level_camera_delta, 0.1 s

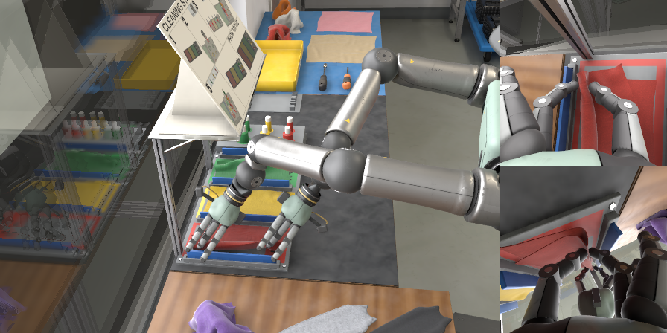R -12 1054 1131, -64 74 -23, -12 -39 -91, 0, tips 0 -3 143, 23 85 142, 0 14 147, -23 88 141. L -197 1051 1138, -60 77 -22, 12 36 92, 15, tips 0 17 145, 23 -99 132, 0 -15 147, -23 -100 132. Base. Camera 1097, -4 58 81, 100 7 0

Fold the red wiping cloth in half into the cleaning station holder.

R500500500t500502499i500500500m500492497r500505496 L500497498500500500504t500502500i500497497m500498500r500497498 B500500500
